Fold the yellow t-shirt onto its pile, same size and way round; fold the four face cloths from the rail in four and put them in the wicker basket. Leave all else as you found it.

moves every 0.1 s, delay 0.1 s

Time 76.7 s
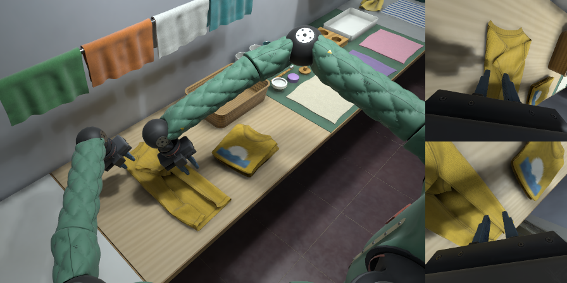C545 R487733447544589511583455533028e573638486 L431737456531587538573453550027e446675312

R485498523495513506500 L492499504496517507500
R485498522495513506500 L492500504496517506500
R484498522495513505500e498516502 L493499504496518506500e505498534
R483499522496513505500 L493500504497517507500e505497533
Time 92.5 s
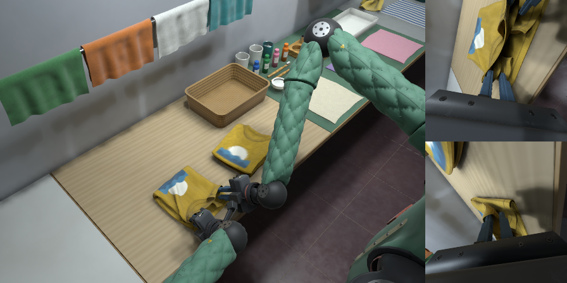C545 R510747432432559544530577443015e589639499 L489747405452562562554577466015e452687267

R510499491497499497500 L509498493493502493500
R513499489495498496500 L511499490490503490500
R514498488494498494500 L512498489489503489500
R516498488493498493500 L511498488488503488500
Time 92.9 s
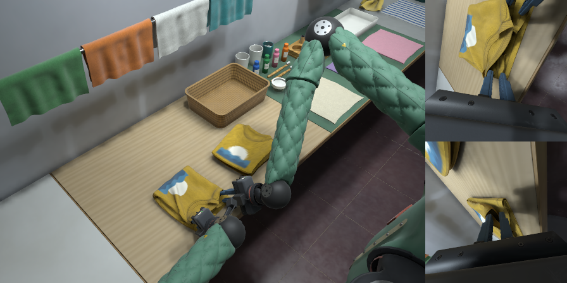C545 R514747428434564539534572440015e590638500 L492747402461574555562565456015e451683266

R516497489492497492505e511490505 L510497487488503488505e499483497
R517494492491496491500 L507494486488503488500e500482495
R518491494491496490509 L505491485488503488508e501483494
R517488498490496489500 L503488486488503488500e501485494
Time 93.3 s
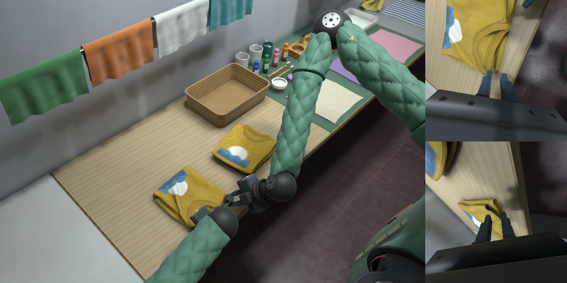C545 R520745424441576528545560434026e595633502 L496745397477587543569546444026e451676264

R516485501489496489506 L500485487489503488506e502485495
R512483503489496490500 L497483490489502489500
R508484504491497491500 L496484493490502490500
R504490503495498495500 L498490497494502494500
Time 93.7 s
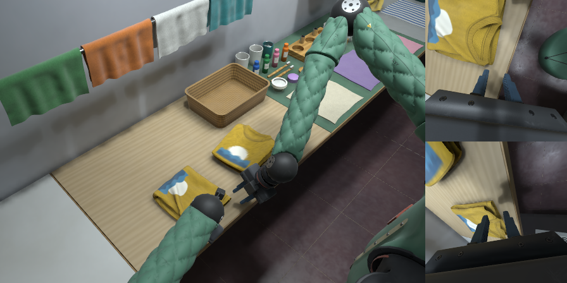C545 R526740425452587514556542429032e607624505 L495740392494595529573525436032e452670260

R502496501498499498500
R501499500 L501499500499500500500
hold
L502498500
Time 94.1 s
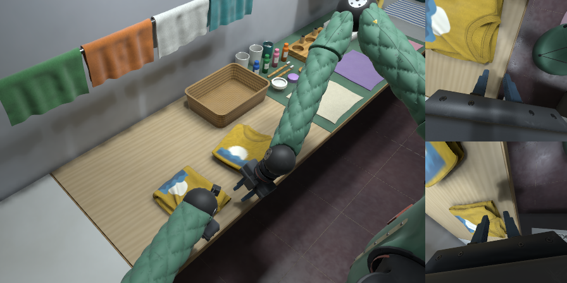C545 R526738425455589510559538429032e610620506 L494738391498597526573519434032e452668260

L502498500500500500500
R501498501500502500500 L501498500500502500500
R500498502499504499500 L499499501500504500500
R499498503497507497500 L497498503499508501500
R497498505496510496503 L496498505498511501503
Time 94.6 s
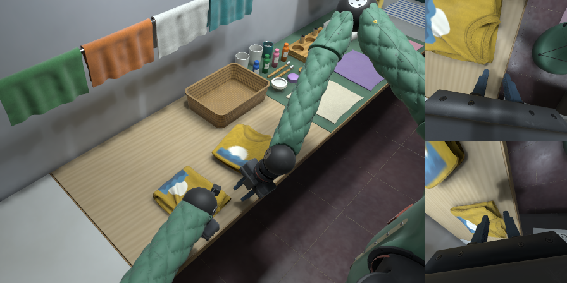C545 R526738426456589511557537427032e610620506 L494738391498597526571519432032e452668261

R497498507495513494500e496499498 L495497507498515501500
R496499508494515494500e495499497 L494498507498517502500
R496498507494515494500 L494498507498518502500
R496498506494515493500 L494498506498517502500
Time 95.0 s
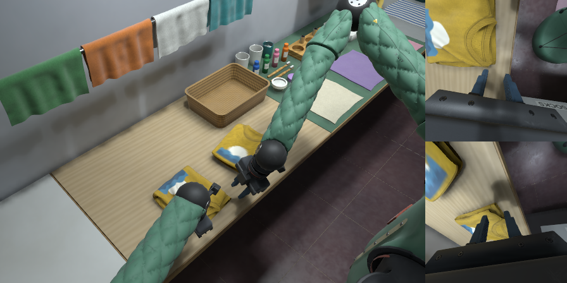C545 R524738428465593512546528415035e610619505 L492738394502597523556518419035e451667263

R496498506494516493500 L494498507499517502500
R496499507494516493503 L495498507498518502500e496497512
R496500506494515494500 L495498507498518502503e496496514
R495499506494515494504 L495498506498517502500
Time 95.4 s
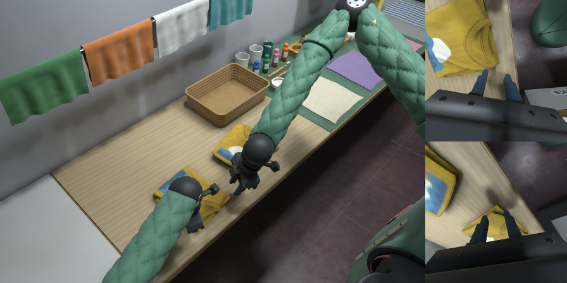C545 R522738431477597510527516405035e609620505 L489738397505598520533517407035e450666267

R495500505494516495500e495510501 L495499506499517502500
R495499505494517497500e497509502 L496498506500517501500
R494500505494517498500e498511503 L497499506501517502500
R494501505494517499500e499513504 L497501506501517502500
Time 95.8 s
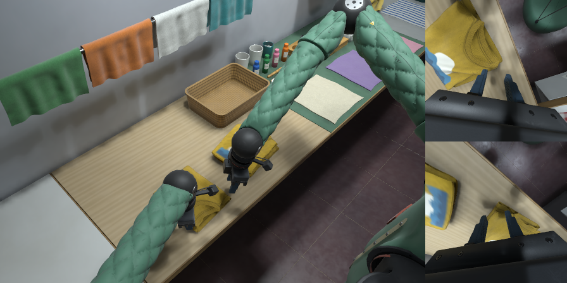C545 R519738433486599506506507400039e608622506 L486738399507598517508516402038e449665270

R494501505494516499500e499513504 L497501507501518502500
R494502504494516499500e498514504 L497502507501517502503
R493503504494517499500e498515504 L498502507501517502500
R494503504493517499503e499514504 L498503507501517502500
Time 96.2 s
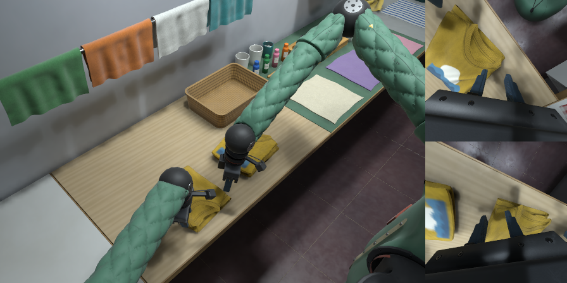C545 R516739435488599500482498402039e609626507 L484739402509598516483517403041e448665273

R494504504494517499500e498516504 L498504507501517502500
R493504504494517499500e498515504 L498504507501518502500
R493506503494517499500e498516504 L499505506501518502500
R493505504494517499500e498515503 L500506506501517501500
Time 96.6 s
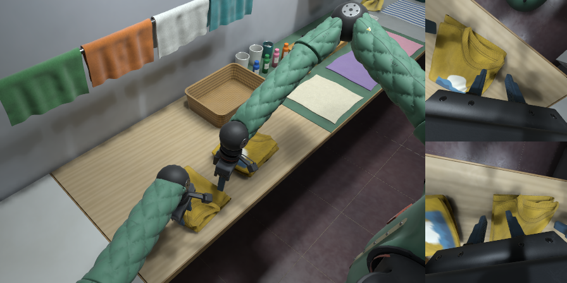C545 R513741437489599494458490410042e609630509 L483741405510598515459518410041e448666276

R494504502494515499500e497514502 L500505506500515501500
R495504502495513500500 L500504505500513502500
R497503501497509500500 L500502503501510502500
R499501501498506500500 L501501502501506501500
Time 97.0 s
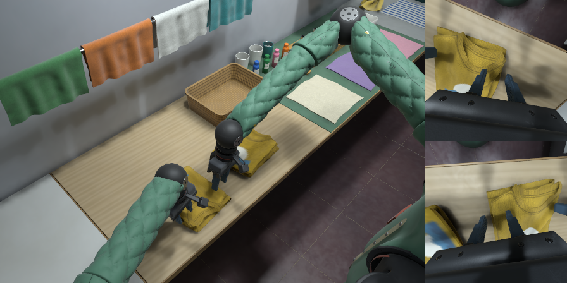C545 R510744438489599488439484422042e609634510 L482744407511599513440517422041e447667280

R500499500 L501499501500503500500
hold
hold
hold
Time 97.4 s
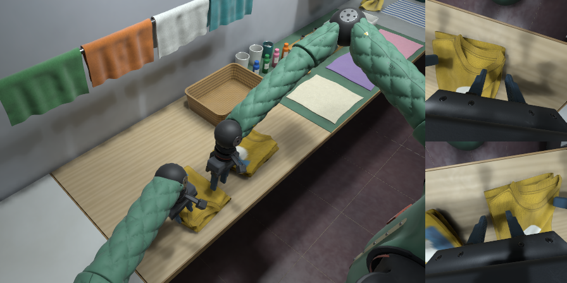C545 R509744438488598487435483426042e609635510 L482744408512598513435517426041e447667280

R501499500 L501499500
R501501500 L502500500
R500502500 L502502501
R500503500 L502504501
R500504500 L501504501
R500505500 L501504501500499501500
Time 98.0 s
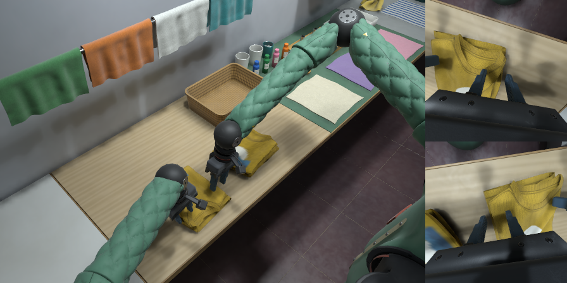C545 R509746438488598487436483426042e609636510 L482746408512598513435517426041e447668281

R500505500501500499500 L502504501
R501505500 L502505500
R501505500 L501505500
R501505500 L501505500
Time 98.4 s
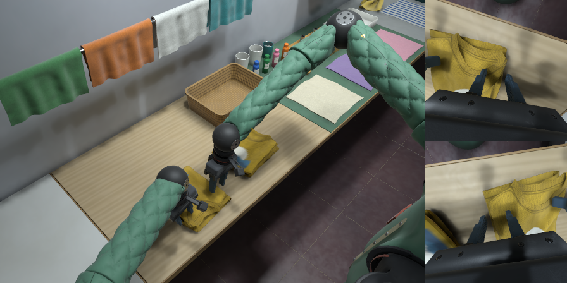C545 R508748438489599488435484425042e607637509 L482748409511599513436517425041e447669281

R501505500 L502504501
R502504500 L502504500499500501500
R502504500 L501504500
R501504500 L501504500
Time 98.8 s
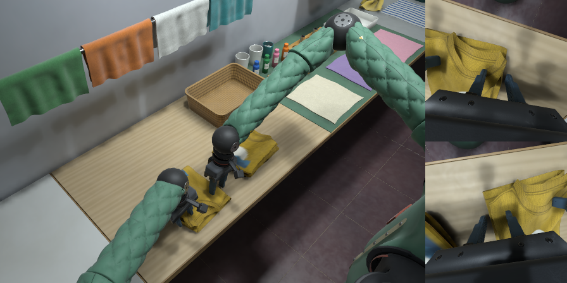C545 R508751438489599488435484425042e607639509 L482751409510599512436516425041e447670282

R501505500 L501504500
R501504500 L501504500
R501504500 L501504500
R501502500 L502503500
